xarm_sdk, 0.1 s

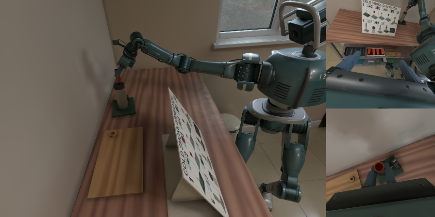R 228 -835 234, 16 -58 -80, -96 -27 0, 23. L 381 234 315, 12 -84 -52, -99 -16 4, 110. Base. Camera 971 -263 644, -74 -33 -58, -37 93 -5
right.set_servo_cartesian([228.1, -834.7, 234.3, 179.8, -36.9, -74.4])
right.set_gripper_position(174)
left.set_servo_cartesian([381.1, 234.2, 314.5, 176.1, -58.4, -77.3])
left.set_gripper_position(850)
base.move(0.0, 0.0, 0.0)

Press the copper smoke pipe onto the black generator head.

right.set_servo_cartesian([229.6, -839.3, 225.7, 179.8, -37.3, -74.4])
right.set_gripper_position(2)
left.set_servo_cartesian([381.0, 234.3, 314.5, 176.1, -58.4, -77.3])
base.move(-0.1, 0.1, 0.0)
